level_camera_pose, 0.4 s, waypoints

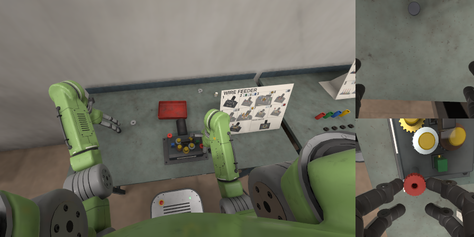R 146 700 268, 0 100 0, -2 0 100, 25, tips 18 -20 146, 18 21 147, -18 21 146, -18 -20 147. L -368 606 319, 0 100 0, 99 0 14, 126, tips 18 74 147, 18 -74 147, -18 -74 147, -18 74 147. Base. Head -8 58. Camera 830, 0 85 53, 100 0 0
R537675317500600500498500600025t500500500i500500500m500500500r500500500 L408652330500600500599500514126t500500500i500500500m500500500r500500500 B500500500 E500500

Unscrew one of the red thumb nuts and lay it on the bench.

Ri500499499m500492500r500508500 L408651330500600500599500514126 B500500499 E499499
